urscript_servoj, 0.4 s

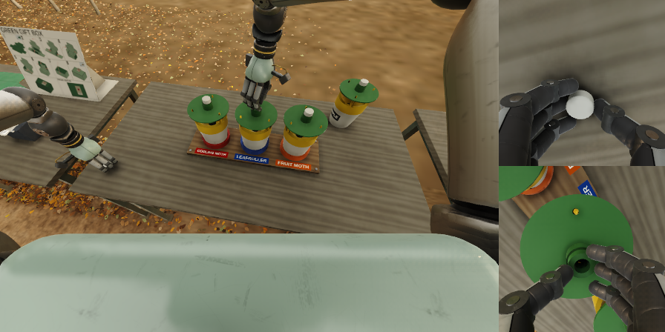R joints 122 4 -127 73 -62 47 21, 594 -25 239, -10 8 -99, -76 64 13, 22, tips 0 -19 144, 23 14 145, 0 22 147, -23 14 145. L joints 99 70 -124 72 -67 10 -27, 478 603 21, -1 0 -100, 50 86 -1, 24, tips 0 20 144, 23 -13 145, 0 -22 147, -23 -12 145. Torso joints 697. Base. Head 0 60. Camera 122 3 626, 50 0 -87, 0 -100 0
servoj([2.1286, 0.0625, -2.2194, 1.2793, -1.0817, 0.8203, 0.3593]) # right
rq_move(210) # right
set_thumb([0.000, -0.019, 0.144]) # right
set_index([0.023, 0.014, 0.145]) # right
set_middle([0.000, 0.022, 0.147]) # right
set_ring([-0.023, 0.014, 0.145]) # right
servoj([1.7292, 1.2180, -2.1591, 1.2609, -1.1686, 0.1828, -0.4635]) # left
rq_move(207) # left
set_thumb([0.000, 0.020, 0.144]) # left
set_index([0.023, -0.013, 0.145]) # left
set_middle([0.000, -0.022, 0.147]) # left
set_ring([-0.023, -0.012, 0.145]) # left
set_torso([0.697])
set_base([0.000, 0.000, 0.0000])
set_head([-0.0010, 1.0484])

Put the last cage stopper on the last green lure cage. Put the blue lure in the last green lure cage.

servoj([2.2014, 0.0293, -2.2434, 1.3060, -1.0786, 0.8215, 0.3934]) # right
rq_move(189) # right
set_thumb([0.000, -0.027, 0.145]) # right
set_index([0.023, 0.025, 0.147]) # right
set_middle([0.000, 0.026, 0.147]) # right
set_ring([-0.023, 0.025, 0.147]) # right
servoj([1.7281, 1.2175, -2.1593, 1.2602, -1.1672, 0.1831, -0.4633]) # left
rq_move(237) # left
set_thumb([0.000, 0.012, 0.141]) # left
set_middle([0.000, -0.010, 0.144]) # left
set_ring([-0.023, -0.013, 0.145]) # left
